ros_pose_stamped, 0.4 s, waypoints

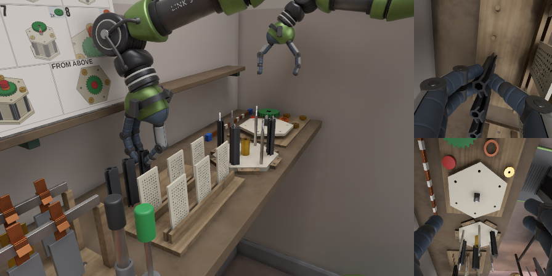R 514 -157 202, -6 20 -98, -96 -28 0, 100, tips 0 -59 145, 12 58 147, -12 57 146. L 563 414 101, 22 2 -98, -97 -11 -22, 5, tips 0 13 146, 12 -9 148, -12 -9 147. Base. Camera 134 777 351, 55 -75 -36, -81 -58 -3
right_pose: {position: {x: 0.5138, y: -0.1569, z: 0.2023}, orientation: {x: -0.794, y: 0.598, z: 0.086, w: 0.064}}
right_gripper: {position: 0.0996}
right_thumb: {thumb_x: 0.0000, thumb_y: -0.0593, thumb_z: 0.1452}
right_index: {index_x: 0.0115, index_y: 0.0575, index_z: 0.1466}
right_middle: {middle_x: -0.0115, middle_y: 0.0573, middle_z: 0.1464}
left_pose: {position: {x: 0.5627, y: 0.4139, z: 0.1013}, orientation: {x: -0.742, y: 0.661, z: -0.075, w: 0.082}}
left_gripper: {position: 0.0050}
left_thumb: {thumb_x: 0.0000, thumb_y: 0.0133, thumb_z: 0.1461}
left_index: {index_x: 0.0115, index_y: -0.0086, index_z: 0.1479}
left_middle: {middle_x: -0.0115, middle_y: -0.0090, middle_z: 0.1473}
base: {forward: 0.0000, left: 0.0000, turn_left: 0.000}

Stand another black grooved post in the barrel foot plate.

right_pose: {position: {x: 0.5138, y: -0.1568, z: 0.2024}, orientation: {x: -0.794, y: 0.598, z: 0.087, w: 0.064}}
right_gripper: {position: 0.0998}
right_thumb: {thumb_x: 0.0000, thumb_y: -0.0584, thumb_z: 0.1451}
right_index: {index_x: 0.0115, index_y: 0.0582, index_z: 0.1464}
right_middle: {middle_x: -0.0115, middle_y: 0.0581, middle_z: 0.1462}
left_pose: {position: {x: 0.5627, y: 0.4139, z: 0.1093}, orientation: {x: -0.740, y: 0.664, z: -0.071, w: 0.081}}
left_gripper: {position: 0.0000}
left_thumb: {thumb_x: 0.0000, thumb_y: 0.0004, thumb_z: 0.1411}
left_index: {index_x: 0.0115, index_y: -0.0011, index_z: 0.1436}
left_middle: {middle_x: -0.0115, middle_y: -0.0024, middle_z: 0.1432}
base: {forward: 0.0001, left: -0.0004, turn_left: 0.000}
